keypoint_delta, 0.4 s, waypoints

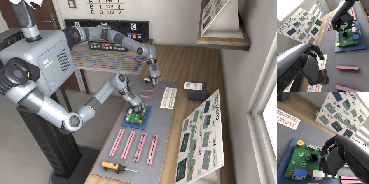R -58 791 841, 0 100 0, 80 0 -60, 0, tips 17 36 108, 25 55 109, 6 44 65, -14 43 57. L 51 740 1024, 0 100 0, -32 0 95, 16, tips 17 -23 108, 26 -69 109, 6 -44 75, -13 -40 66. Base. Camera 1653, -4 61 79, 100 6 0

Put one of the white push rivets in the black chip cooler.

R495503502511501496511499496t501504499i500496497m500500500r500500500 L500500500501500496498500505t500499500i500500500m500500499r500500500 B500500500
